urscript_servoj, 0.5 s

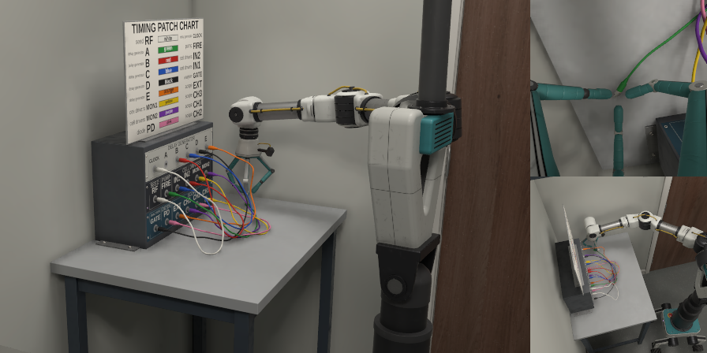R joints 85 42 -91 52 89 -82 -48, 701 -479 22, 0 0 -100, 54 84 0, 24, tips 0 -18 167, 16 9 168, -16 9 167. Torso joints 372. Base. Camera -414 1269 656, 50 -83 -26, -85 -52 2
servoj([1.4817, 0.7343, -1.5949, 0.9006, 1.5611, -1.4346, -0.8346])
rq_move(220)
set_thumb([0.000, -0.018, 0.167])
set_index([0.016, 0.009, 0.168])
set_middle([-0.016, 0.009, 0.167])
set_torso([0.372])
set_base([0.000, 0.000, 0.0000])

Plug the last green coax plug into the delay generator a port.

servoj([1.4789, 0.7124, -1.5926, 0.8639, 1.5578, -1.4312, -0.8479])
set_index([0.016, 0.010, 0.168])
set_base([0.000, 0.000, 0.0001])
